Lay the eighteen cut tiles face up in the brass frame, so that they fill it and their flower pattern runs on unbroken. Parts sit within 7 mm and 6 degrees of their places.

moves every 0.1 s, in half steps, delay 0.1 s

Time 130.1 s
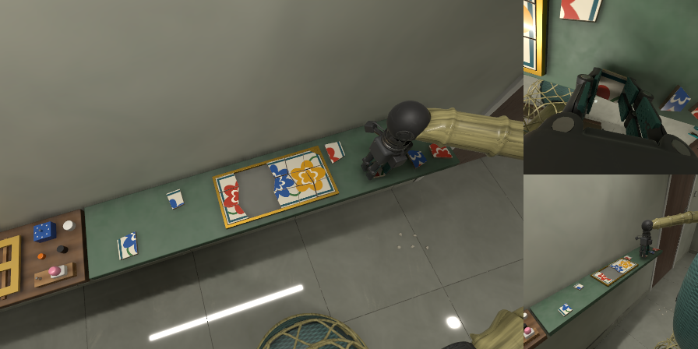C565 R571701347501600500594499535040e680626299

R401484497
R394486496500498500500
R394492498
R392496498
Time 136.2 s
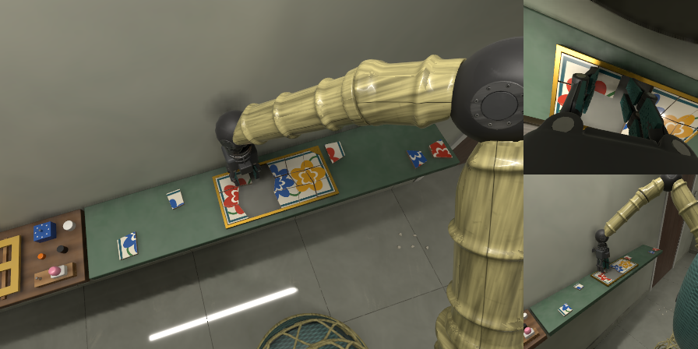C565 R482702346501600500593499537058e569569307

R590476528500504500500e583486495
R599482531e586490494
R601492532498504499500e583496495
R601496532e579498496
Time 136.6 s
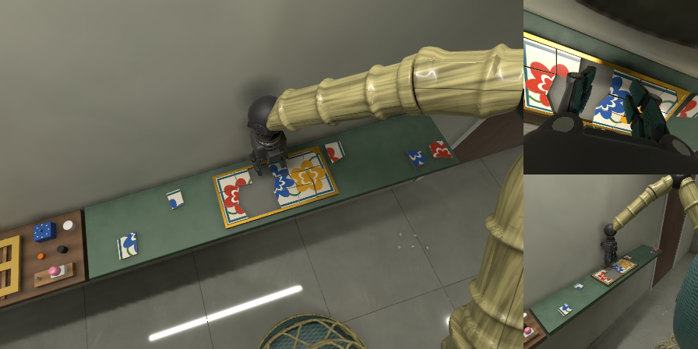C565 R503698353500600500594500535058e587567306

R601500532501504498500e577500495
R601498532501504498500e576504492
R601500532501504498500e576506490
R599500531e574508490
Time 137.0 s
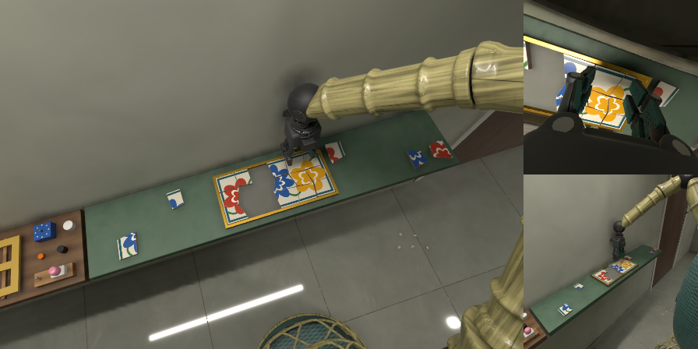C565 R522698359501600500595499532058e600568305

R598502530501504498500e570510490
R591504530e564512490
R576508525498504499500e549512495
R555510519
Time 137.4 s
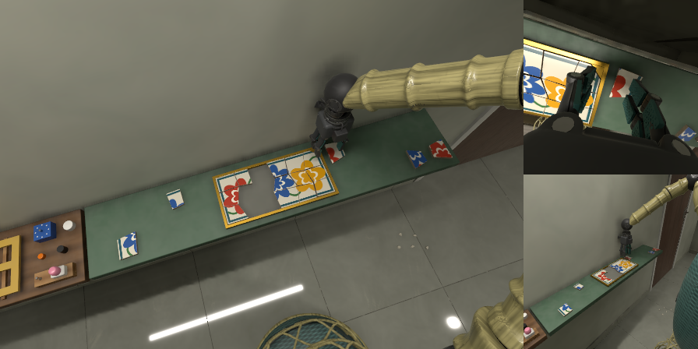C565 R544699366500600499595500530058e619571303

R530508511
R513504505
hold
R500500500
